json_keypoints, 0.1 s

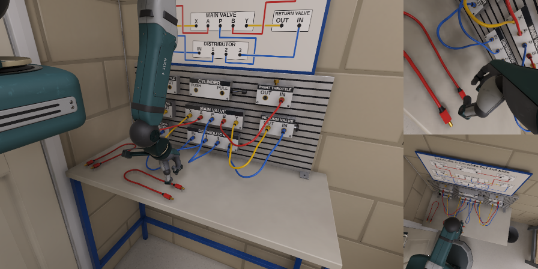R 441 -31 39, 2 -21 -98, 98 19 -2, 18, tips 17 23 106, 17 70 108, 6 43 74. Camera -59 -391 466, 81 43 -39, 47 -88 2
{"arm": {"points": [437.9, -6.0, 156.4, 422.0, -35.1, 39.5, 459.7, -27.8, 38.8], "thumb": [16.5, 23.1, 106.4], "index": [16.9, 69.6, 107.6], "middle": [6.2, 43.5, 74.1]}}

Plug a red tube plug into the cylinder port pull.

{"arm": {"points": [447.3, -22.0, 156.8, 432.1, -47.6, 39.0, 469.3, -42.9, 39.2], "thumb": [16.6, 23.1, 106.3], "index": [16.8, 66.7, 107.6], "middle": [6.2, 43.7, 73.6]}}
